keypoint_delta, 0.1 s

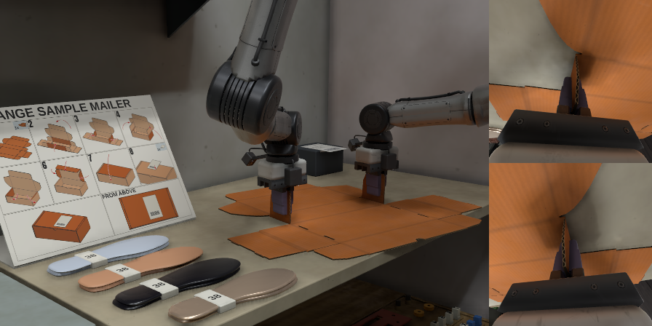R 312 361 1473, -1 100 0, 83 1 56, 2. L 79 360 1317, 1 100 0, 83 -1 56, 2. Base. Camera 1193, 0 20 98, 100 1 0

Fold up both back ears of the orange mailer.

R489500506504500503496500500 L500500491494500498503500502 B500500500
